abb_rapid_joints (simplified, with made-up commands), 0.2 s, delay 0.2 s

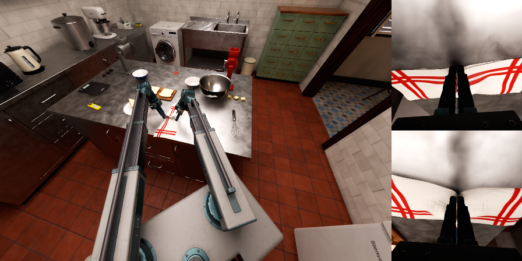R joints 14 79 80 20 -79 -61, 657 -241 19, 26 27 -93, -71 70 1, 2. L joints -21 196 196 20 -100 -115, 725 -172 19, -28 -25 -93, 67 -74 0, 4. Torso joints 651. Camera 28 -38 696, 54 -31 -78, -49 -87 0
T_ROB_R: MoveAbsJ [14.0,79.4,80.3,19.6,-79.1,-61.2], v10, fine, tool0;
T_ROB_R: g_MoveTo 2.3;
T_ROB_L: MoveAbsJ [-20.9,195.5,195.8,19.8,-99.8,-115.0], v10, fine, tool0;
T_ROB_L: g_MoveTo 3.5;
Set_torso [651.2];

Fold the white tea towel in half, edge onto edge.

T_ROB_R: MoveAbsJ [13.3,77.2,78.1,18.8,-77.7,-57.1], v50, fine, tool0;
T_ROB_R: g_MoveTo 1.0;
T_ROB_L: MoveAbsJ [-21.0,199.8,200.1,18.9,-100.8,-118.2], v100, fine, tool0;
T_ROB_L: g_MoveTo 4.8;
